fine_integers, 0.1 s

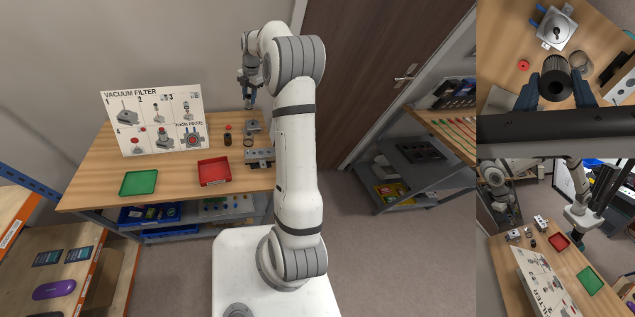R 683 32 209, -1 0 -100, -78 -63 1, 39. Camera -2 143 657, 61 -5 -79, -9 -100 0
68258,3197,20920,28300,-13558,-130,3872

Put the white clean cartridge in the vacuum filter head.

69798,455,19476,28349,-13453,-57,2957
